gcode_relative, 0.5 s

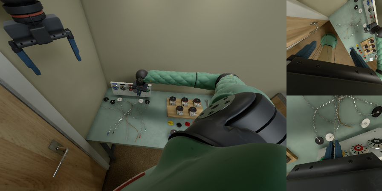R 653 -440 126, 15 4 -99, 76 63 15, 6. L 541 -52 635, 0 0 -100, 0 -100 0, 110. Camera 122 -56 845, 52 -42 -75, -63 -78 0

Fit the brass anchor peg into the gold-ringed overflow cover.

T1 G91 G1 X21.5 Y-10.8 Z-0.8 A0.0 B9.4 C5.3 S0.4
T2 G91 G1 X0.5 Y0.0 Z-0.2
